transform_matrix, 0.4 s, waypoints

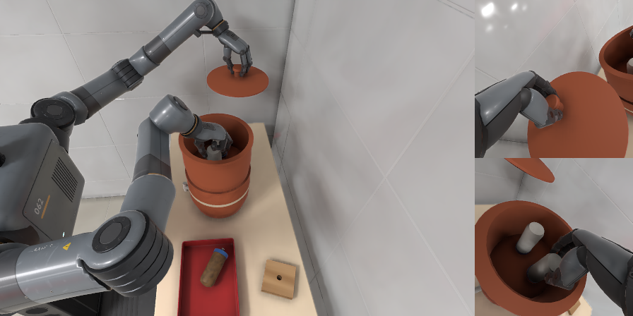R 518 130 331, 1 0 -100, 96 27 1, 39, tips 15 20 123, 26 76 125, 6 75 125, -14 43 56. L 656 426 427, 8 -6 -100, -81 58 -9, 19, tips 17 -29 123, 25 -65 125, 6 -64 124, -14 -58 121. Camera 470 -431 908, 15 66 -74, 98 -20 2
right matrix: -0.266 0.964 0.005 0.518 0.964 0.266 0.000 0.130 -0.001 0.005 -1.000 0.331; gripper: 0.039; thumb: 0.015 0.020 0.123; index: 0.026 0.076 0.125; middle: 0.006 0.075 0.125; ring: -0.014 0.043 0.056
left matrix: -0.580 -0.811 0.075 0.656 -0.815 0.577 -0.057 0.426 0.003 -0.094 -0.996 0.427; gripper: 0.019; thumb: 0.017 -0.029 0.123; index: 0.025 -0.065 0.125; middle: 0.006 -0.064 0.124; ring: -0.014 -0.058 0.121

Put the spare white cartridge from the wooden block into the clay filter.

right matrix: 0.496 0.868 0.008 0.517 0.868 -0.496 0.001 0.131 0.004 0.006 -1.000 0.332; gripper: 0.024; thumb: 0.022 0.058 0.109; index: 0.024 0.054 0.120; middle: 0.006 0.054 0.117; ring: -0.013 0.043 0.056
left matrix: -0.580 -0.811 0.078 0.655 -0.815 0.577 -0.057 0.426 0.002 -0.096 -0.995 0.430; gripper: 0.004; thumb: 0.023 -0.066 0.107; index: 0.023 -0.041 0.115; middle: 0.006 -0.049 0.117
